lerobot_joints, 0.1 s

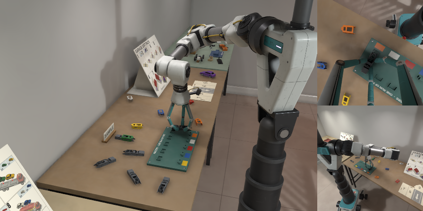R joints 39 73 -62 129 -115 94 170, 260 -312 42, -13 -17 -98, 42 88 -21, 26, tips 0 -17 200, 16 12 198, -16 12 199. Torso joints 387. Base. Camera 641 972 746, -19 -89 -41, -98 19 3
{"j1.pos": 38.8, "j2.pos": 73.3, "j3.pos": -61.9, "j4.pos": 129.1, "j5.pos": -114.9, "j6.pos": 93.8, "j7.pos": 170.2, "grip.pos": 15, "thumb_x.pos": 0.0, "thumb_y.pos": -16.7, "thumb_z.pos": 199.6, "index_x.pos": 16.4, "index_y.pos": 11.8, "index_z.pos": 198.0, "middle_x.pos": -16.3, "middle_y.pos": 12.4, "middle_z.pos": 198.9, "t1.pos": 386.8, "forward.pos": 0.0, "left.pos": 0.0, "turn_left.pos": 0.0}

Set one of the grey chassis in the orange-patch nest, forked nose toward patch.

{"j1.pos": 38.8, "j2.pos": 72.8, "j3.pos": -62.0, "j4.pos": 128.6, "j5.pos": -114.9, "j6.pos": 94.4, "j7.pos": 170.4, "grip.pos": 6, "thumb_x.pos": 0.0, "thumb_y.pos": -3.7, "thumb_z.pos": 195.7, "index_x.pos": 14.2, "index_y.pos": 3.6, "index_z.pos": 196.3, "middle_x.pos": -13.9, "middle_y.pos": 3.0, "middle_z.pos": 197.2, "t1.pos": 386.8, "forward.pos": 0.0, "left.pos": -0.1, "turn_left.pos": 0.0}
